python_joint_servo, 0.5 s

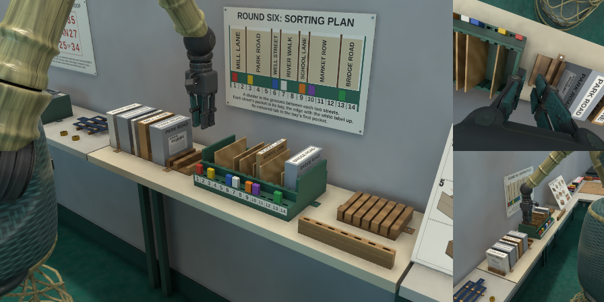R joints 153 -4 24 112 -11 -43 14, 637 7 167, 0 0 -100, -30 95 0, 21. Torso joints 510. Base. Camera 46 -1018 585, 50 77 -40, 83 -56 -3
arm.servo_j([2.676, -0.069, 0.423, 1.948, -0.191, -0.753, 0.249])
arm.gripper.move(0.021)
torso.move(0.510)
base.move(0.000, 0.000, 0.000)

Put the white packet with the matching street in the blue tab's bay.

arm.servo_j([2.688, -0.188, 0.576, 1.903, -0.132, -0.766, 0.389])
